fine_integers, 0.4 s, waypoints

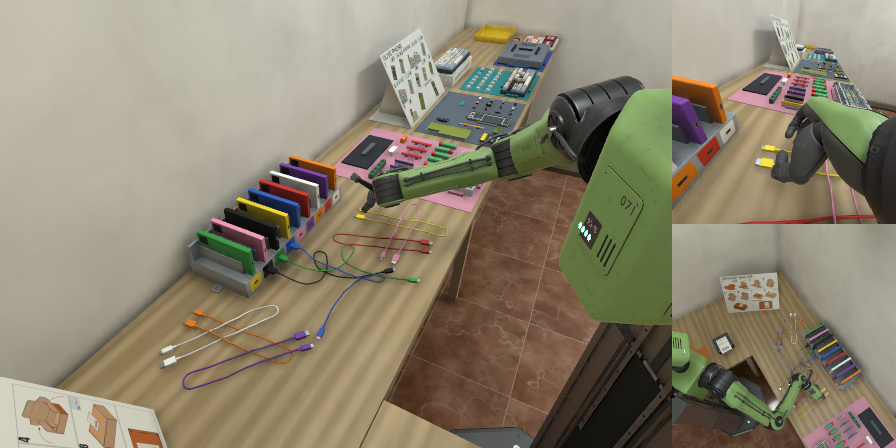R 342 -607 63, 36 -33 -87, -52 -85 10, 13, tips 18 27 106, 17 67 107, 7 43 74, -10 40 66. Base. Camera 443 381 789, 0 -78 -63, -100 3 -2
34155,-60704,6270,27397,-7415,6587,1314,1775,2701,10594,1737,6695,10747,669,4335,7361,-984,4029,6624,0,0,0

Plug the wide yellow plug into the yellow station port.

33953,-60695,5360,27631,-7007,6714,1328,1776,2694,10595,1699,6643,10760,669,4428,7306,-984,4021,6560,-20,0,22
